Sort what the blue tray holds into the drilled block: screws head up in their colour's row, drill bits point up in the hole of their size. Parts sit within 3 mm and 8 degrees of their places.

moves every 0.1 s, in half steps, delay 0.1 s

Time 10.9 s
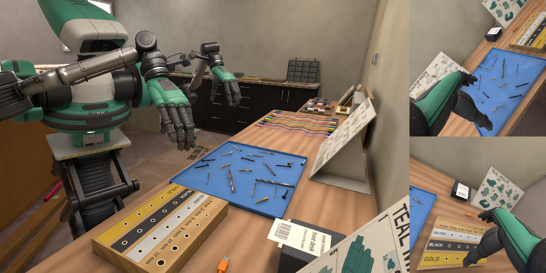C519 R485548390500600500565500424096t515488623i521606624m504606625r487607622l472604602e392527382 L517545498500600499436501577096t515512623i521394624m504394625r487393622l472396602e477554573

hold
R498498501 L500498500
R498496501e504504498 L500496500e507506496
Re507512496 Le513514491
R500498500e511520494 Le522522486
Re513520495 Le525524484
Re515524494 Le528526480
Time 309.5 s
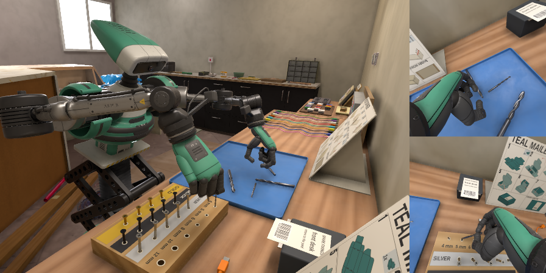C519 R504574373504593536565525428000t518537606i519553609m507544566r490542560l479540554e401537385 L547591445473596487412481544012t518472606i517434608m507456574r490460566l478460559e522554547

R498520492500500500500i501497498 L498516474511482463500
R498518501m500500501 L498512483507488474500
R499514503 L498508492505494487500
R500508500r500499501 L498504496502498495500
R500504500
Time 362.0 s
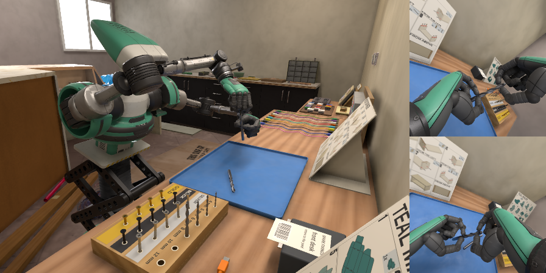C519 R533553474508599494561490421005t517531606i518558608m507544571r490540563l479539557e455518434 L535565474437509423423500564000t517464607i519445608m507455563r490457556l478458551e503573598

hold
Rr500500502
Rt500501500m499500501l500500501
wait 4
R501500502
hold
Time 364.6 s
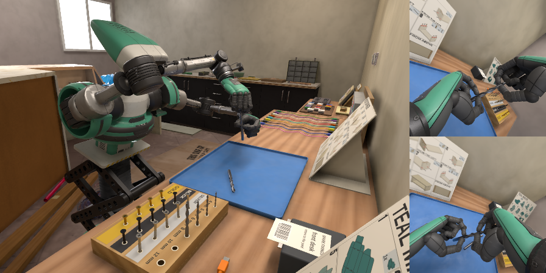C519 R534553474508600494561490421000t518535605i519556607m506544572r490540564l479539557e456518435 L535565474437509423423500564000t517464607i519445608m507455563r490457556l478458551e503573598

Rt501507497i501493497m500500497r500500497
Rt501504498i501496498m500500497l501501498
Ri500496498m500500497r500500497l500500498
Rm500500497l500500498
Rm500500497r500501497l500500498
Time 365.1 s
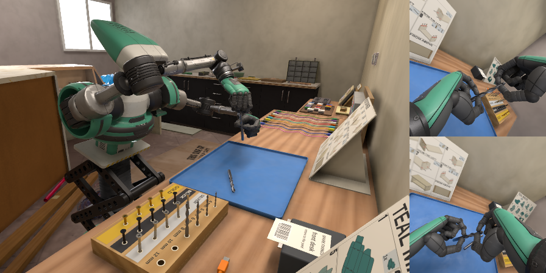C519 R534553474508599494561490421000t518535606i519556608m507544567r491540560l479539554e456518435 L535565474437509423423500564000t517464607i519445608m507455563r490457556l478458551e503573598

hold
Rm500501497l500501499
Rr499501499l500501499
Lt501496498i501505497
Lt500499499i500502499
Rr500501499l500501499 Lt500501500i500499500
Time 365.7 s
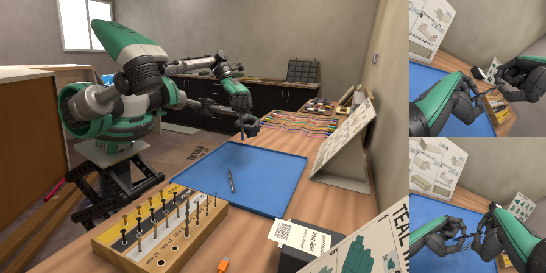C519 R534553474508599494561490421000t518535606i519556608m507545563r490541557l479541552e456518435 L535565474437509423423500564000t517464607i519445608m507455563r490457556l478458551e503573598

Lt500501500
Lt500502500i500498500
Lt500503501i500497500
Lt500506501i499493500m500500502r500501501l500501501
Lt500510500i499489500m500501506r500501502l500500503
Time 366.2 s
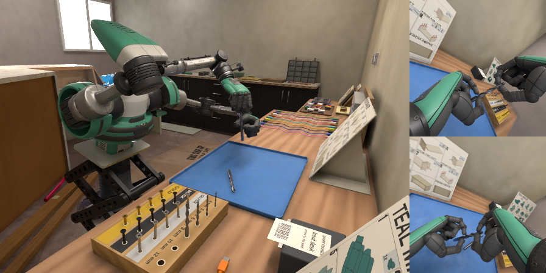C519 R534553474508599494561490421000t518535606i519556608m507545563r490542556l478542551e456518435 L535565474437509423423500564004t517467607i519442608m507455563r490457556l478458551e503573598

Lt500507499i499491500r500503504l500501504
Lm499500506r500502506l501502506
Lm499500506r500500504
Lr500500504l501501502
Lm500500503l500500502
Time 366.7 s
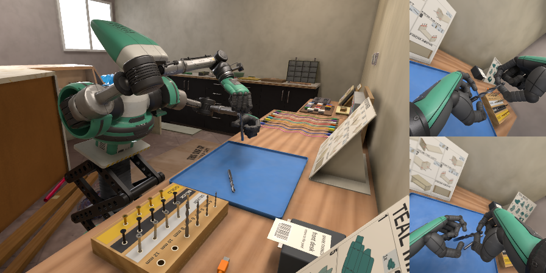C519 R534553474508599494561490421000t518535606i519556608m507545563r490542556l478542551e456518435 L535565474437509423423500564016t517475606i517432608m506456572r490459563l478460558e503573598

R496498497 L503498505r500500502
R494496492 L508498512r500500502
R489494487e489490487 L514498520
R488492484 L517498521l501501501
R484484472502500499500 L516498519503504501500e499510498
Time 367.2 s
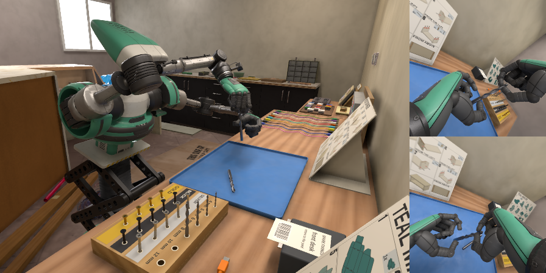C519 R533553472508599494561490421000t518535606i519556608m507545563r490542556l478542551e455517433 L537565477437509423423500564016t517475606i517432608m506456574r490460566l478460559e502573599

R479474457504500500500 L513502513505508502500e504514489
R472458431507500501500t500505498r500501499 L507512501512516505500
R465444408507498501500t500506497i501494497 L499516489519524506500
R457434387510498502500t500507497 L491522478528530506500
R451432375512498501500t501508496i502492496e425494417 L488526472536532505500
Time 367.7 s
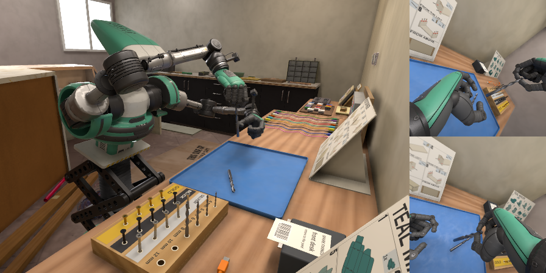C519 R526544457508600498562494422000t518535606i519556608m507545563r490543556l478542551e447515422 L539567478427514433432491572016t517475606i517432608m506456574r490460566l479461560e505575595

R449434367514498502500t501509495i502491495e418498420 L486528471543530501500
R448442363513498500500t502510495i502490494e419506426 L486526471548526498500
R446454359513498503500e422518434 L486524471550522493500
R445466358512498501500t502512494i501490494e423524440 L486526471551516490500
R446484355514500502500e426532445 L485526474551508486500
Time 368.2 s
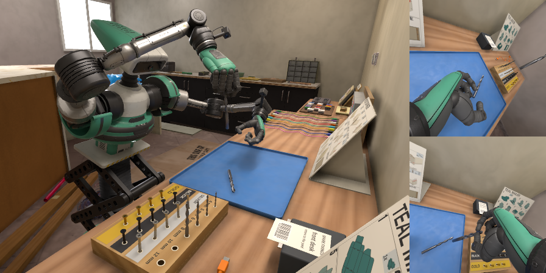C519 R514530424507599510563503423000t517535606i521555608m507545563r490543556l478542551e428516402 L535575472415535461449462577016t517475606i517432608m506456574r490460566l479461560e515571579

R446500355513500500500e427534452 L483522475550504480500
R444520356513498503500 L482522478550498475500
R445534358512498501500 L484522477547494472500
R447548361512498501500 L484520477542488468500
R449562367512500501500e438546475 L482520478539486465500
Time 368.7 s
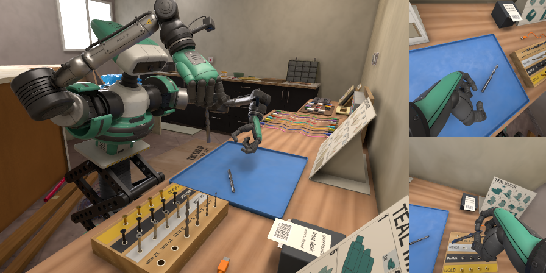C519 R500533388506597521564513424000t517536606i523555608m507545563r490543556l478542551e410526390 L532582467424562481439443556016t517475606i517431608m506456574r490460566l479461560e520562567

R449572371512500501500e450540480 L480520478535482463500
R451578375512498501500e453540486 L481518480532480462500
R454584380512498501500 L481520480527476460500
R456582385509498500500 L481516480523476457500
R463576402509500500500t503511494i498489493 L480520483518474455500e502470463
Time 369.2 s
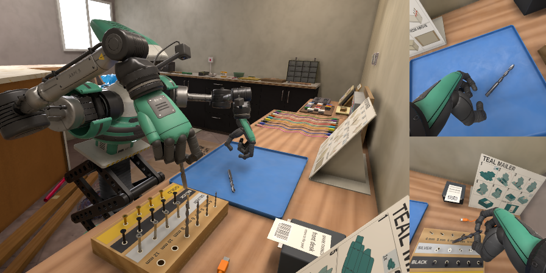C519 R489552357505595532565521427000t517536606i523555608m507545563r490543556l478542551e398537385 L528588462452587490415456528016t517475606i517431608m506456574r490460566l479461560e522554558

R470564421507500501500 L482518482514474453500e501466462
R481550449 L483518484509474455500e499472458
R488538470t503511494i502490494 L482516487506476459500
R494526487 L486514489503480465500
R496520497500500500500 L487510493502486472500
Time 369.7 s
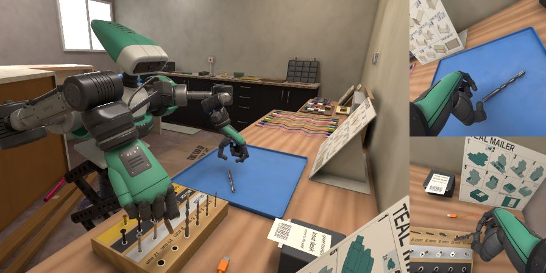C519 R483566342504593536565525428000t519536606i522555608m507545563r490543556l478542551e396542384 L526594458489599493401489504016t517475606i517431608m506456574r490460566l479461560e522548548

R501514502t502511494i498489493 L494506496501492484500
R501510502 L497502499500496491500
L500502500
hold
Ri502490494
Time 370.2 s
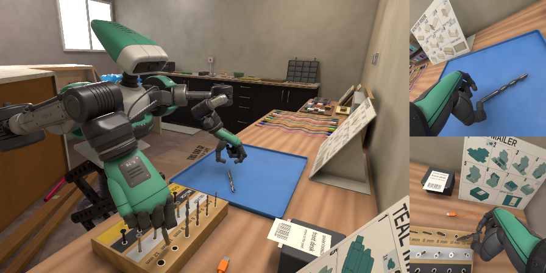C519 R483569342504593536565525428000t520536606i518556609m507545563r490543556l478542551e395544384 L525595457500600493400500499016t517475606i517431608m506456574r490460566l479461560e521548543

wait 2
R503500501 L498502492t500499500i500501500
R505500502 L499506480t500497499i500504498m500500499r500500499l500500499
R509502500 L499514467t500498500i500503500m500500501r499500500
R511504499 L502522459t500499500i500502500r499500500
R513506500 L500530455t500497499i500503499m500500499r500500499l500499499
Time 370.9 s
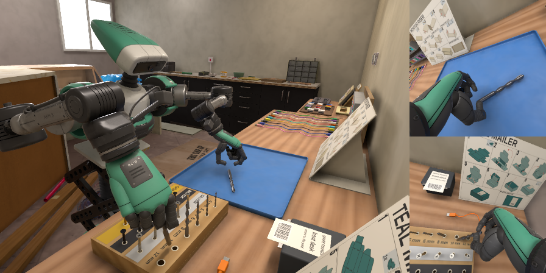C519 R484569342504593536565525428000t520536606i518556609m507545563r490543556l478542551e396544384 L525596453500600493400500499013t517473606i517434607m506456573r490460566l479461559e521548540

R512504501 L500532460t500501500i500501500m500500501r501500500l500500501
R507504501 L499532471t500499500i500499500m500500501l500500501
R503506501 L501530484i500499501m500500501r500500501e495508485
R501506502 L500524496
R499506503 L500516500
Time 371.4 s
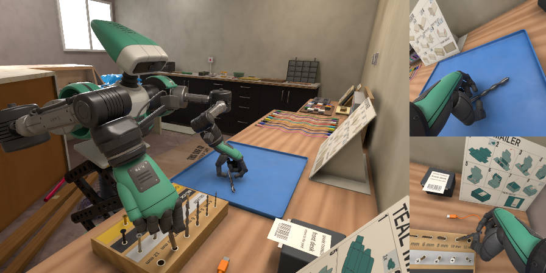C519 R486571342504593536565525428000t520536606i519556609m507545563r490543556l478542551e398544384 L525604445500600493400500499011t517472606i518434608m506457575r490460566l478461560e519552532

R498506501
R500506500t500511494i502489493
R500506500
R500506500 Lt500501501
R500504500 Li499499501
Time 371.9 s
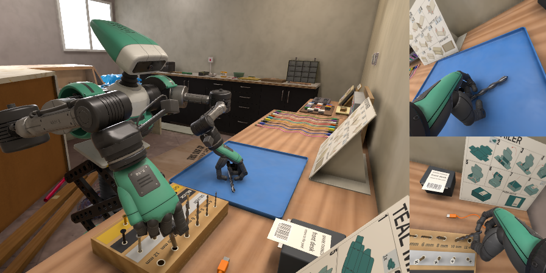C519 R486573342504593536565525428000t519536606i522555609m507545563r490543556l478542551e398544384 L525606445500600493400500499011t517471606i518435607m506457574r490460566l478461560e519552532

R501502502497500499500
R501498506494500501500
R501494511487500502500
R505490520479500504500t503511494i498489492 Lt501501501
R507488528473500504500
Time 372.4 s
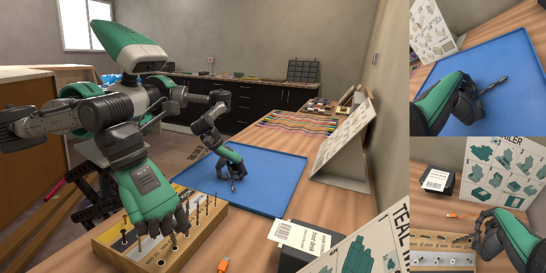C519 R486573343504595532565522427000t518536606i523555609m507545563r490543556l478542551e396545384 L525606445500600493400500499011t517471606i517435607m506457574r490460566l478461560e519552532

R506490535468500507500
R507492537465500506500
R507496537467500505500e485492501
R507500532473500504500i502489493
R505504524482500504500 Lt500502501i499498501
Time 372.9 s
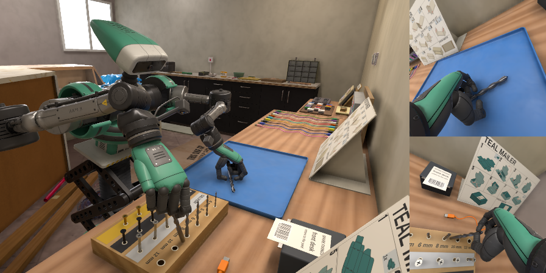C519 R487571349499600506564505424000t519536606i519556609m507545563r490543556l478542551e391544384 L525606445500600493400500499011t517472606i517435607m506457574r490460566l478461560e519552532

R504504516488500504500
L500504500
hold
R500504500
hold
hold
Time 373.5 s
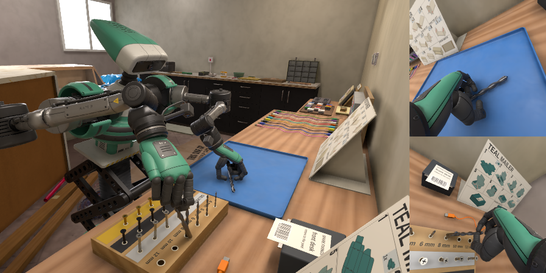C519 R488571353498600496564499423000t519536606i519555609m507545563r490543556l478542551e390544384 L525606445500600492400500499012t517472606i517434608m506457574r490460566l478461560e519552532

R500496500
R502490499
R502480499
R502474499
R500474500
R500480500
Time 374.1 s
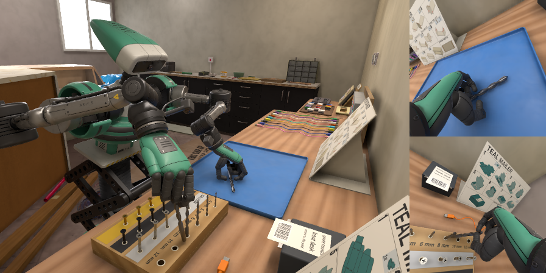C519 R488569353497600496564499423000t519536606i519555609m507545563r490543556l478542551e391543384 L525606445500600493400500499012t517472606i517434608m506457574r490460566l478461560e519552532

R497490495504500500500
R496498488513500498500
R492506479523498497500 Li499499502
R488508475531498496500 Lt500501501
R484510468538498497500
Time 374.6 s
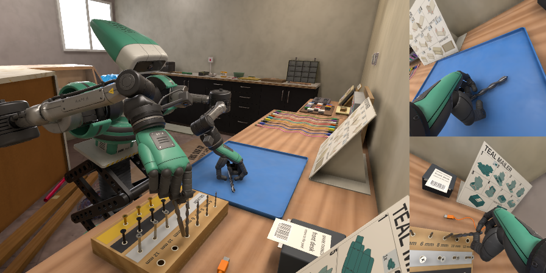C519 R487567351498600504565504424000t520536606i519555609m507545563r490543556l478542551e392542384 L525606445500600492400500499012t517472606i517434608m506457574r490460566l478461560e519552532

R483512466540500496500
R486514467540500496500t500511494
R488512470536500496500
R488510477528498497500
R492504484519498497500 Li499498501
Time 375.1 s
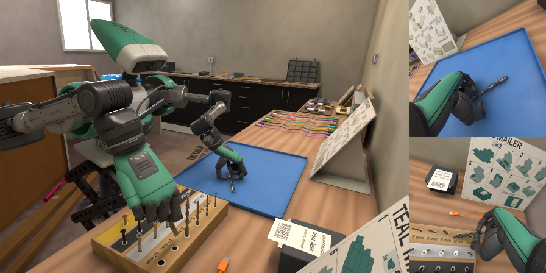C519 R484569345501593537566527430000t519536606i519555609m507545563r490543556l478542551e396543384 L525606445500600492400500499012t517472607i517434608m506457574r490460566l478461560e519552532

R496502493
Lt501500500
hold
hold
hold
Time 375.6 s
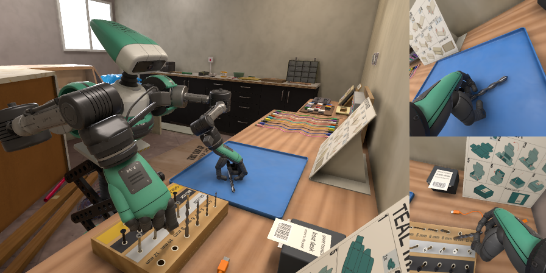C519 R483570343502590544567532433000t519536607i519555609m507545563r490543556l478542551e398544384 L525606445500600492400500499012t518472607i517434608m506457574r490460566l478461560e519552532

R502502495
R504506489501500502500 Lt499500500
R505510484
R509514482
R509516482
R507518483
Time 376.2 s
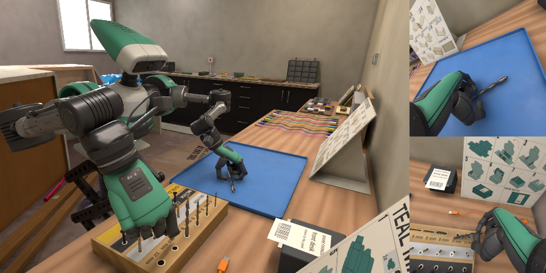C519 R483572340501589545567533433000t519536607i519555609m507545563r490543556l478542551e402544384 L525606445500600492400500499011t517472606i517434608m506457574r490460566l478461560e519552532

R505516488
R504514494
R501512497
R499510498
R500506500
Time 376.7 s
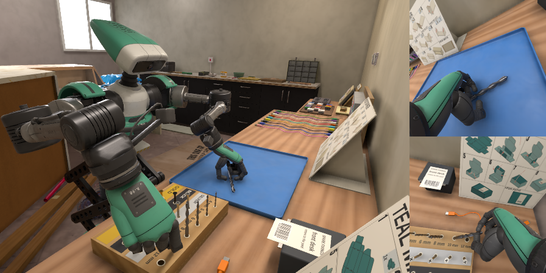C519 R485576338501590545567533433000t519536606i519555609m507545563r490543556l478542551e404545385 L525606445500600492400500499011t517472606i517434608m506457574r490460566l478461560e519552532

R501508502
R503508501 Li500499501
R501510502e495496498 Lt501500500
R502508504500500500500
R503506505496500502500
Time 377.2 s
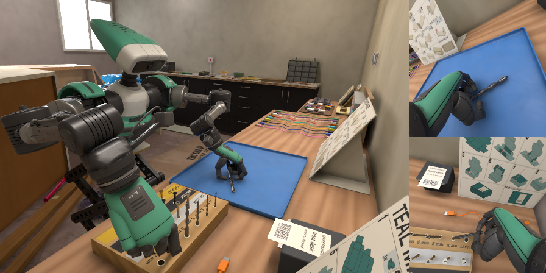C519 R485577337502590544567532433000t518536606i519555608m507545563r490543556l478542551e404545384 L525606445501600492400500499012t517472606i517434608m506457574r490460566l478461560e519552532

R505500511490500503500
R507496519482500504500 Li499499501
R508490530470500506500
R512486541460500509500
R512486550453500512500
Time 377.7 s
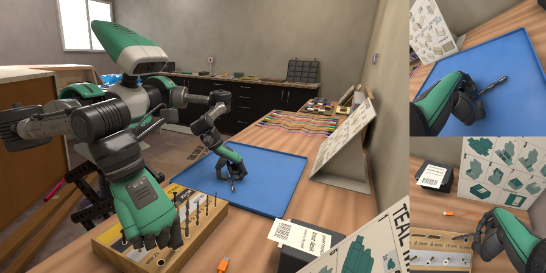C519 R485575339500594533566525429000t518536606i519556608m507545563r490543556l478542551e399544384 L525606445500600492400500499011t518472606i517434608m506457574r490460566l478461560e519553531

R512492556451500513500
R513498554453500512500 Lt499500501
R511504548458500510500
R508506534470500508500
R504504522482498504500
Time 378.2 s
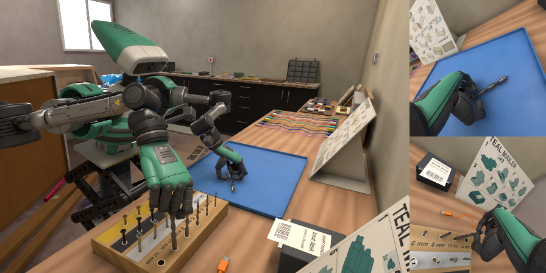C519 R487573350491599494564501423000t518536606i519555608m507545563r490543556l478542551e393543384 L525606445500600492400500499011t518472606i517434608m506457574r490460566l478461560e519553531

R504500512492498502500
hold
hold
hold
R500506500t501509496i502490493 Lt500495500i500505501
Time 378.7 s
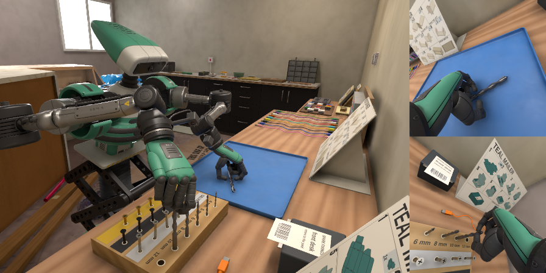C519 R488573352489598486565496424000t518536606i519555608m507545563r490543556l478542551e393543384 L525606445500600492400500499011t517472607i517434608m506457574r490460566l478461560e519553531

R500512500t501508496i502491494 Li501505500
R500520500t500507497i500492495
R500522500t501506497 Li500505500
R500522500 Li500505500
R500516500i501493496 Lt500499500
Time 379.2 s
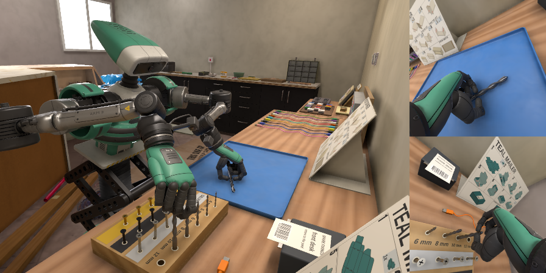C519 R488577352489598486565496424000t518535607i519555608m507545563r490543556l478542551e392544384 L525606445500600493400500499004t517467606i518439608m506457574r490460566l478461560e519553531

R500516500t501506498i501494497 Lt500498500i501505500
Lt500501500i500501500
Lt500498499i500502499m500500498r500500499l501500498
Lt501496497i501504497m500500497r500500497
Li501504498m500500497l501500497
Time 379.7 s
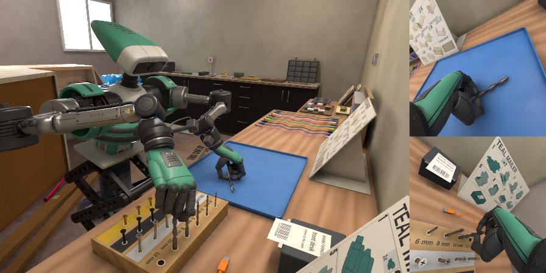C519 R488578353490598486565496424000t518535606i519555608m507545563r490543556l478542551e392545384 L525606445500600492400500499002t517467606i518443607m506457574r490460566l479461560e519553531

Rt501503499i501497498 L500500500t501495498i501505498m500500497r500500497l501500497
Rt501500500i500499500 L499494498m500500497r500500497
Rt500499500i500501500 L499486498m500500497r500500497l501500497
R499506498t500498500i500502500 L499478498t500495498m500500497r500500497
R497500499t500497501i500503500 L501472502501502502500e499482503
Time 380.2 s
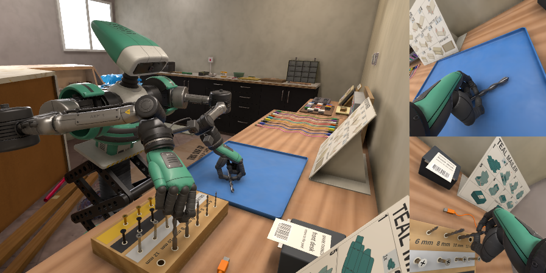C519 R488578352490598486565496424001t518535606i519555607m507545562r490543556l478542551e392545384 L525605445500600493400500499001t518466606i519443607m506456569r490460561l479461555e519553531

R497492499t500496500i500503500 L502468504500504504500i501505498m500500497r500499497l500500498e500480509
R500482500t499491502i498510500m500499505r500499504l500500502 L504468504496508511500
R502476504t499493500i498510500m500498507r500499503l500499503 L505472511494512519500m500500497l500499498
R504474516t499496500m500499508r500498507l501498506 L512476519490518529500
R509472536502502499500m500500506r500499504 L514472524486526538500m500499498r499499499l500499499
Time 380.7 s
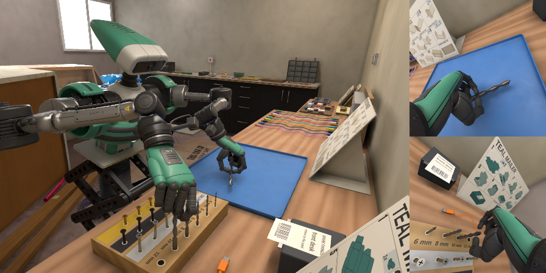C519 R488576352489598486565496424014t517526607i518565607m507544567r490542558l478541552e393544384 L525598446493599491400493504001t517466606i519444608m506456565r491459558l479461552e520550535

R518470563503502496500t500501500m500500505l500500503 L516470528479530544500
R527470591504500494500r500500502l500500502 L517470530473532545500
R534470617505500493500l500500502e533478504 L518470531470530544500r500499499l500499499
R537468633507502492500r500500502e541470506 L518470531466530544500
R538464640507502492500r500500502 L516468532462528541500
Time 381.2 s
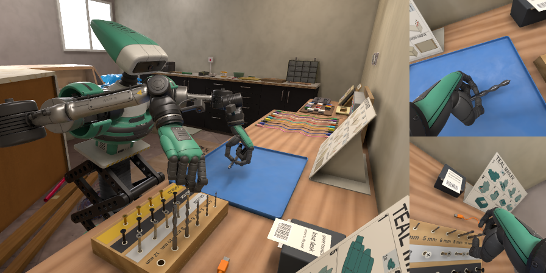C519 R493569370493599488564496423015t517526606i517568607m507543574r490541563l478540558e397541384 L528591452456588481413463532001t517466606i519444608m506455563r490458557l479459551e522555554

R540466643507500492500l500500501 L515470535459524538500
R540464643507500492500 L515468535453518535500
R540464643507502492500r500499501e578466526 L513468536449514532500e482538563
R540464643507502492500e579462532 L514466538445510529500
R540464643507500492500e583462541 L513464540444504526500
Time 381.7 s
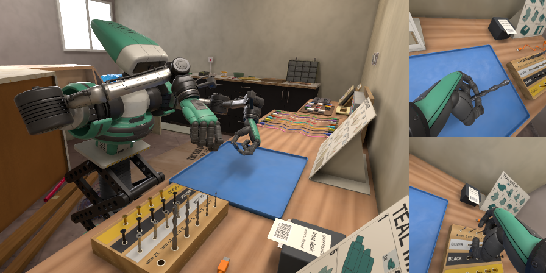C519 R503560405500600494563495422015t517526606i517568607m507543574r490541565l478540559e413534388 L530582459427559465435457563001t517465606i519444608m506455563r490458556l478459551e519564569

R540466643507500492500e588464552 L512466541443494520500
R540464643506502490500e586464560 L509462540442488513500
R536466641506502490500e573448571 L507462541446480509500
R535468634507500492500e565448577 L507466541453474503500
R532468618507500492500e551448575 L506464535460472500500
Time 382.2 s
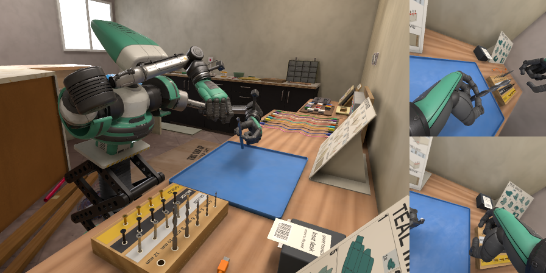C519 R513552441508600499561495421015t517526606i517568607m507543574r490540566l478540559e434523402 L533572468423524441436482575001t517465606i519444608m506455563r490458556l478459551e511574586

R525478595505500493500e535456565 L503474528470476499500
R518484563e520470546 L502482517481482498500
R510490533e511486526 L500490509490490498500
R504496513502500499500 L499494503495496498500
L500498500
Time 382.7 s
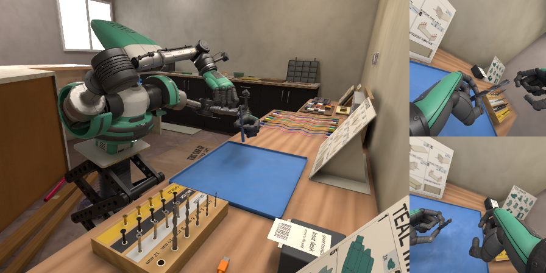C519 R519546462512599502561494421015t517526606i517568607m507543574r490540566l478540559e442514417 L535565474436510424423499564001t517465606i519444608m506455563r490458556l478459551e503574597

Lt502495498r500499500
hold
hold
hold
R508502507496500502500
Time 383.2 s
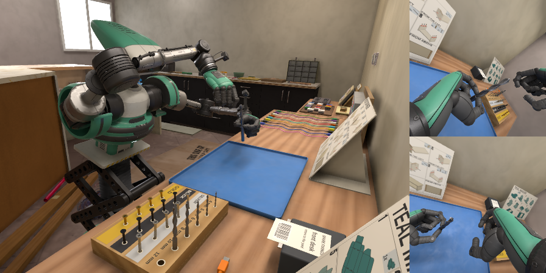C519 R519546463512599503561495421015t517526606i517568607m507543574r490540566l478540559e443514417 L535565474437509423423500564001t518466606i519444608m506455563r490457556l478459551e503575598

R516504514491500504500
R529508528485500510500
R539510534481500512500
R546514538483498511500
R545512536489498505500
